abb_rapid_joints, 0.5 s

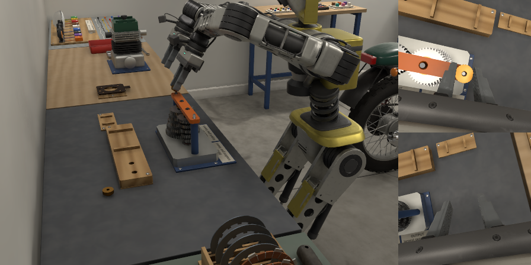R joints 96 79 -79 129 -101 82 49, 421 -303 200, 50 1 -86, 2 -100 -1, 44. L joints 115 -7 -103 92 -95 79 101, 430 -110 178, 50 1 -86, 3 -100 0, 27. Torso joints 372. Base. Camera 710 1248 648, -23 -88 -42, -97 26 -1
T_ROB_R: MoveAbsJ [95.6,79.4,-79.2,128.8,-101.4,81.7,49.1], vmax, fine, tool0;
T_ROB_R: g_MoveTo 43.6;
T_ROB_L: MoveAbsJ [115.1,-6.7,-102.9,91.7,-95.4,78.5,101.1], vmax, fine, tool0;
T_ROB_L: g_MoveTo 27.2;
Set_torso [372.4];
Set_base [0.0,0.0,0.0];

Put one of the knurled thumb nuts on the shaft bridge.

T_ROB_R: MoveAbsJ [95.6,79.3,-79.2,128.7,-101.5,81.7,49.1], vmax, fine, tool0;
T_ROB_L: MoveAbsJ [114.3,-7.1,-103.7,91.8,-96.2,77.9,101.7], vmax, fine, tool0;
T_ROB_L: g_MoveTo 17.2;
